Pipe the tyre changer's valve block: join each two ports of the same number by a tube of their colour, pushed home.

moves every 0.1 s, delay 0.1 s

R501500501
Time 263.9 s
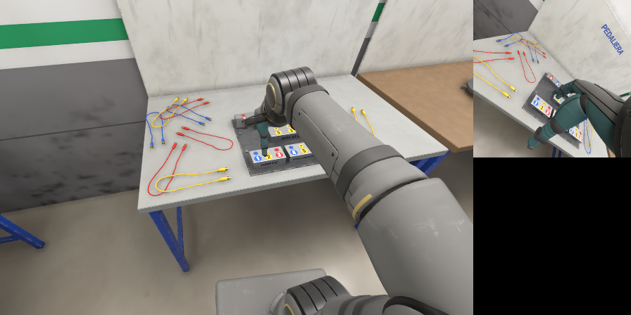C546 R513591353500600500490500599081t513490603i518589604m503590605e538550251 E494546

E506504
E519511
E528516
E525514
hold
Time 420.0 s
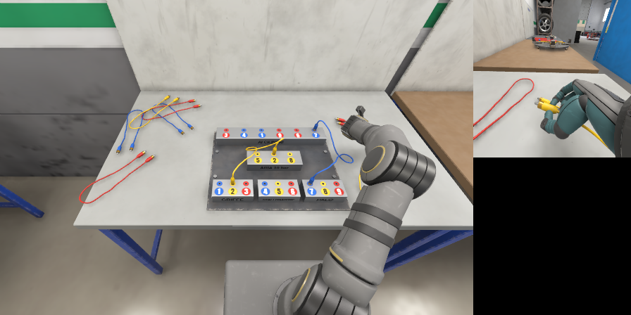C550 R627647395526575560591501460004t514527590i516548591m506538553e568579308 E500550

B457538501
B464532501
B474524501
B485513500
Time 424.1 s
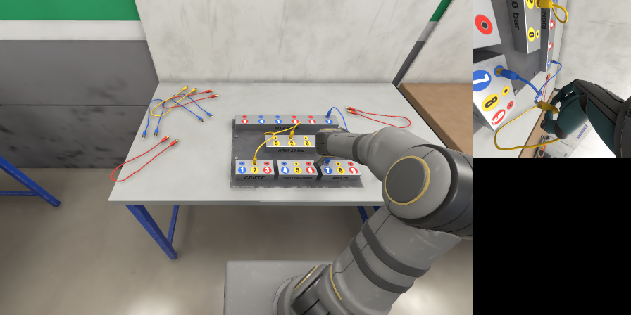C550 R592632370579561499503498600004t514527590i516548591m506538553e555553283 E500550

R499526500
R499514500
hold
hold
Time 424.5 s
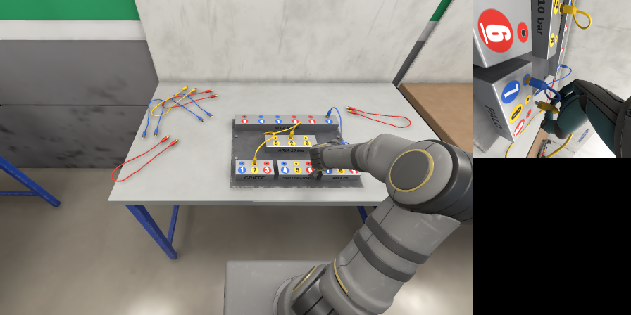C550 R591643370580560500501498600004t514527590i516548591m506538553e561558288 E500550

hold
hold
R501501501
R501503501499500501500
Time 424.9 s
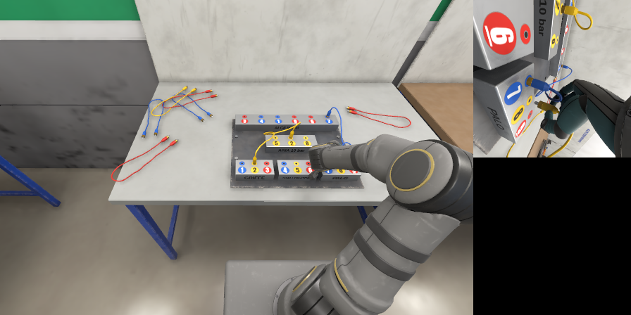C550 R591643370580560500501498600004t514527590i516548591m506538553e561558288 E500550

R501504501498500502500
R500505500
R500505500498500502500
R500505500
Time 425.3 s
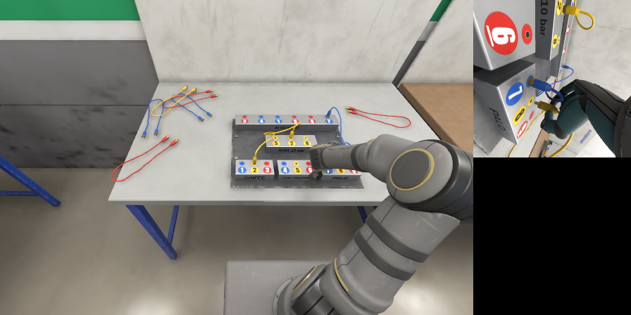C550 R591644370579561499501500600004t514527590i516548591m506538553e561558289 E500550

R501505500
R501505500
R501505500
R500505500
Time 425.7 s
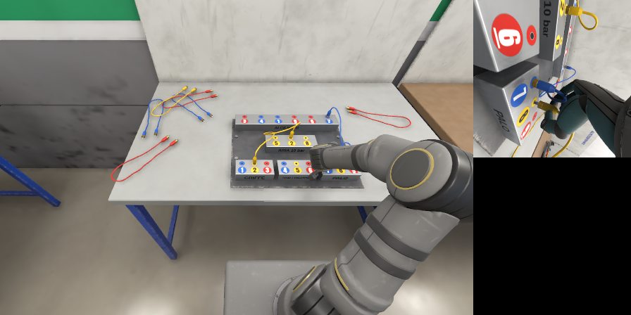C550 R591645370578562499501501600004t514527590i516548591m506538553e562559289 E500550

Rt501506498i501494497
Rt501507498i501493497
Rt502508497i502492496
Rt502509496i502491495
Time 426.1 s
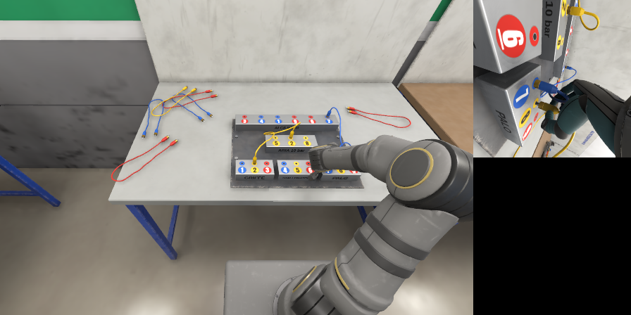C550 R591646370578562499501501600003t514527590i515548591m506538553e562559290 E500550

Rt502510496i502490495
Rt502511496i501489494
hold
R501502499500500504500i500488493
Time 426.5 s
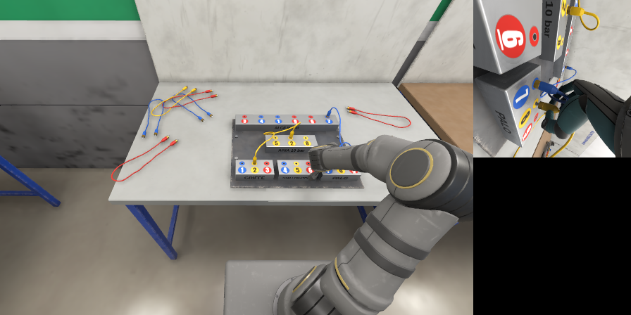C550 R591646371578562499501501600003t514528589i518548592m506538553e562559290 E500550

R502502498500500509500
R502502498501500513500
R502502498501500515500
hold
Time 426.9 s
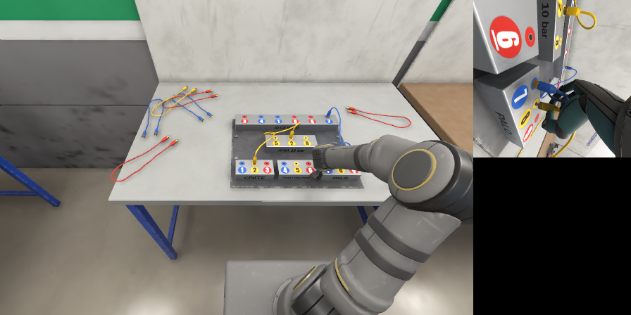C550 R591646370574567499501500600002t513528590i517549592m506538553e562558288 E500550

R501502499500500507500
R500502499
hold
hold
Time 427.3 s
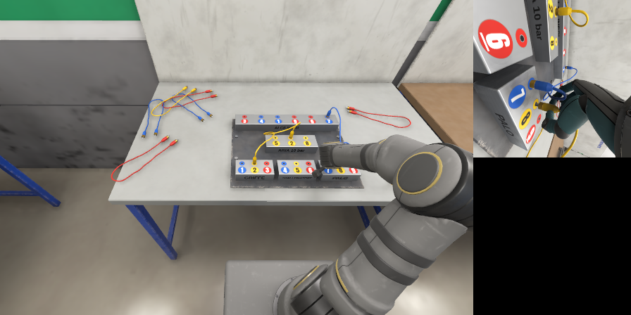C550 R592646370568574500501499600002t513528590i517549592m506538553e562557286 E500550

hold
R499504498t504516492i502483490
R498506497t504518490i502482488
R497508496
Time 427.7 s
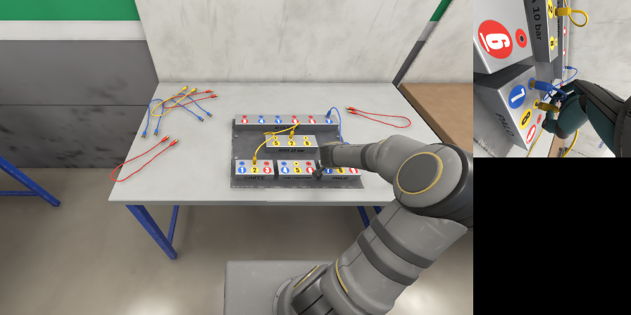C550 R591647370567574500501499600002t513528590i516548592m506538553e562557286 E500550

R497508496
hold
R498508497i504481487
hold
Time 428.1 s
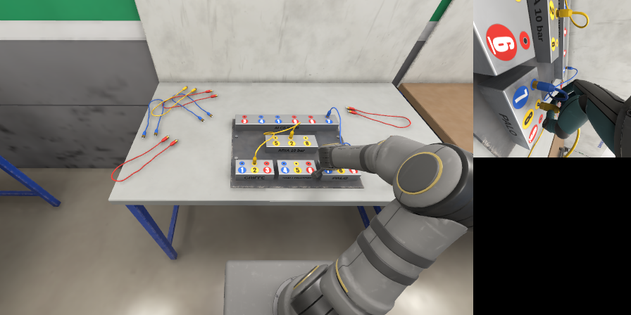C550 R591647370568574500501499600002t513529589i515549592m506538553e562557286 E500550

hold
hold
R499508498t505524485i506475480
R499510498t506526482i507474477
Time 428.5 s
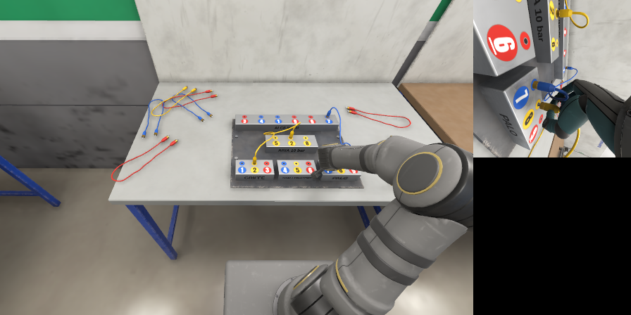C550 R591647370568574500501498600002t513529589i515549592m506538553e562557286 E500550

R499511498
R499511498t506526481i507473476
hold
hold
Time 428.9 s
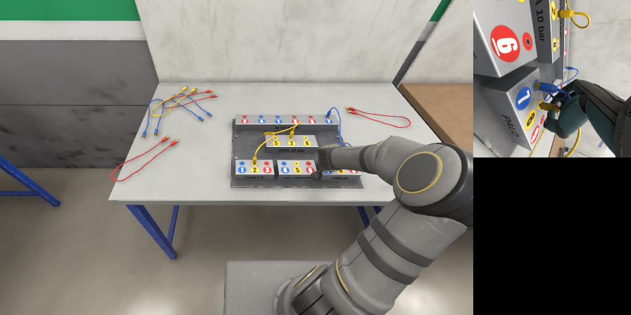C550 R591648370568574500501498600001t511531589i515550593m506538553e563558287 E500550

hold
hold
hold
hold
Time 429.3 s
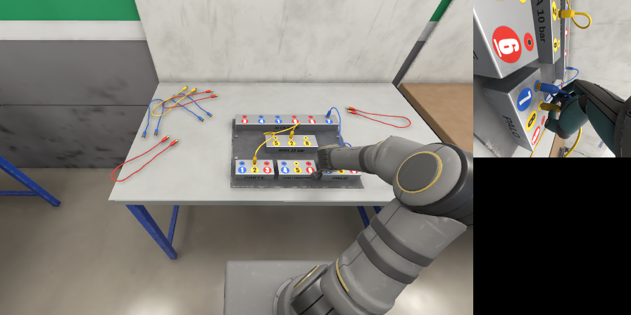C550 R591648370568574500501498600001t510531589i515551593m506538553e563558287 E500550

R500509497
R500510497
R501511497
R501512497
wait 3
R501511498
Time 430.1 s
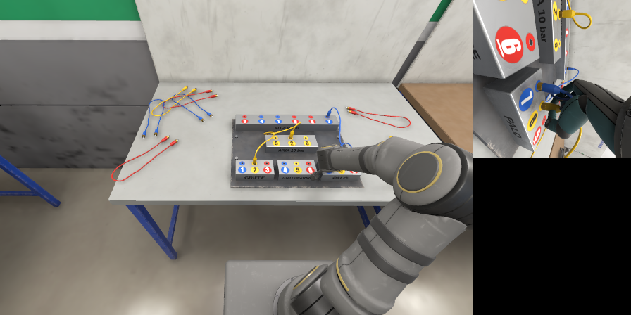C550 R591649370568574500501498600001t510532589i515551592m506538553e563558287 E500550

R501510498
hold
R501511497
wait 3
R501505499499500500500
R501500501500500500500t509524482i507472477e503501499
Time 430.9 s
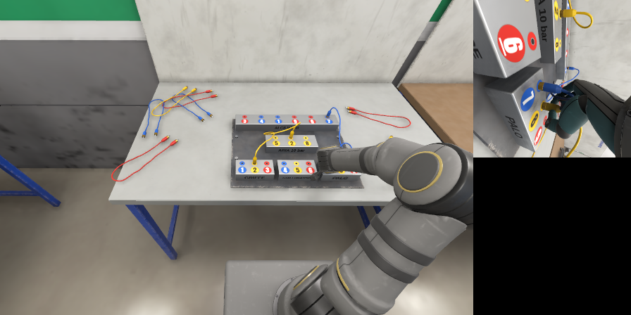C550 R591649370568574501501498600001t510532589i515551592m506538553e564558288 E500550

R501499501t507517490i505478484m500499502
Rt504501498i501495495m500500504
Rt503489501i499508499m500500506
Rt503487501i499511499m500498508
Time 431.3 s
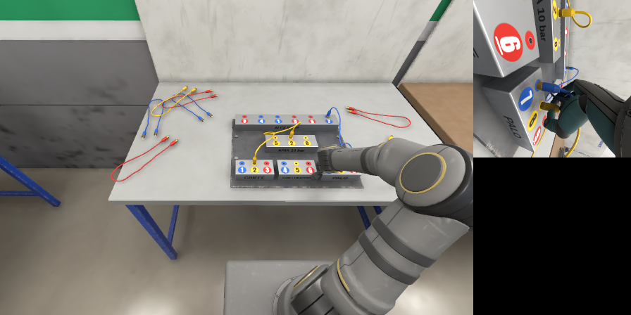C550 R591649370567574501501497600002t512530589i515551591m506538555e564558287 E500550

Rt502486502i498512500
Rt500493501i499509500m499499507
Ri499506500
R501502501t500501500m499501506
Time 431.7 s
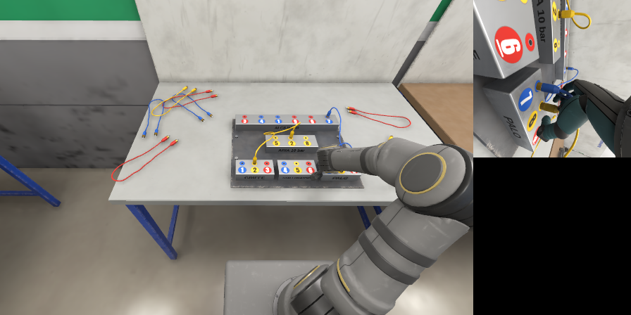C550 R591649370568574501501498600020t514517590i514563591m505535560e564558287 E500550

R499500501t500501500i500501500m500502506
R496497501i500499500
R489488501i500497500m500503505
R482478501i501496500m500503504
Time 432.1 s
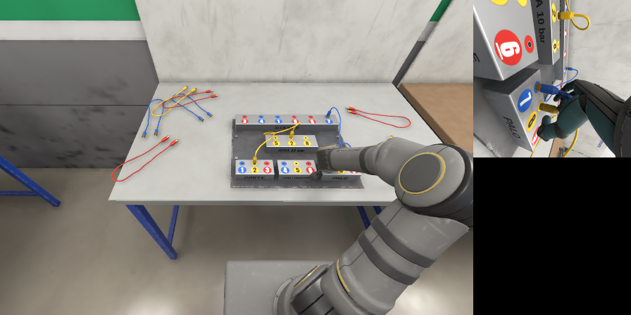C550 R589648370568574501501498600020t514518590i513564591m505536565e563558286 E500550

R476461501m500501500
R473448500i501497500m500499497
R476438500i500498501
R481435500m500499497
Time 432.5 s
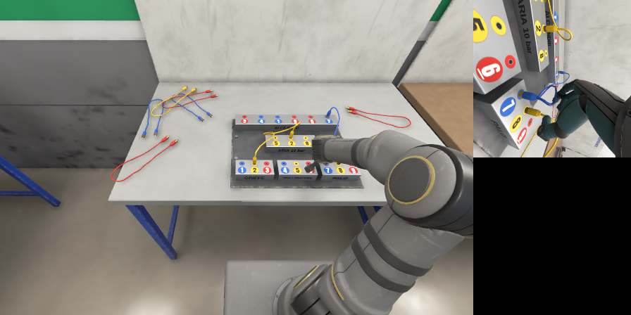C550 R582634370568574501501498600018t514518590i514561591m505537564e552552280 E500550

R487438500
R491446501
R494463501i500500499
hold
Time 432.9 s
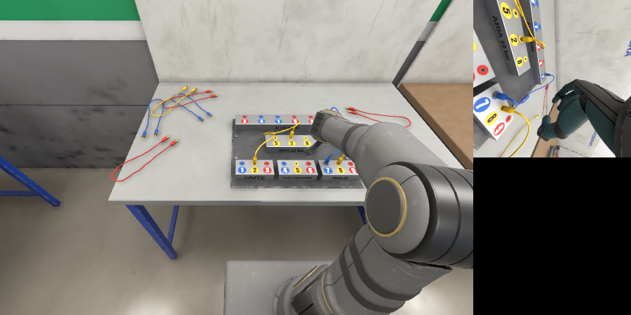C550 R579618370568574501501498600018t514518590i514560592m505537562e543548274 E500550

hold
Ri500501500
hold
R501500500
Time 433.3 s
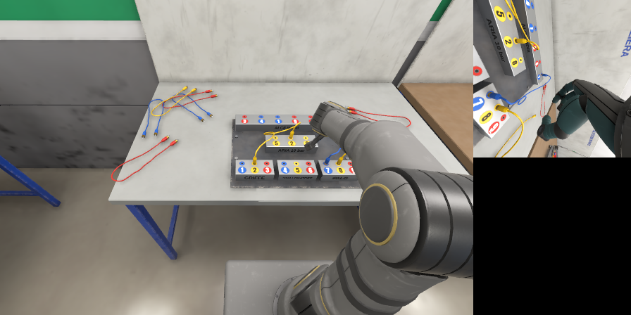C550 R578615370568574501501498600018t514518590i514560591m505537562e540548272 E500550

hold
hold
hold
hold
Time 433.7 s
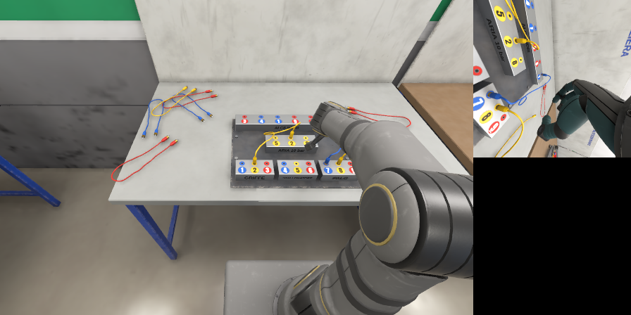C550 R578615370568574501501498600018t514518590i514561591m505537562e540548272 E500550

hold
hold
hold
B502500500
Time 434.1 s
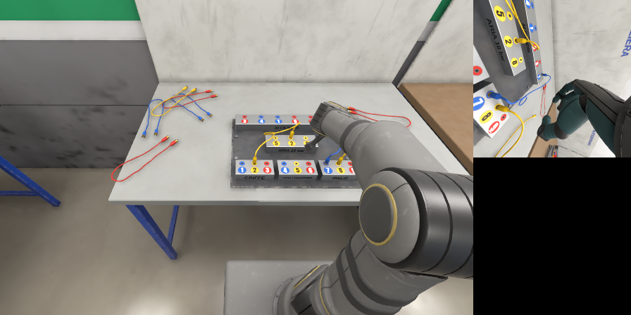C550 R578615370568574501501498600018t514518590i514561591m505537562e540548272 E500550

B512500500
B527500500
B543500499
B553500499
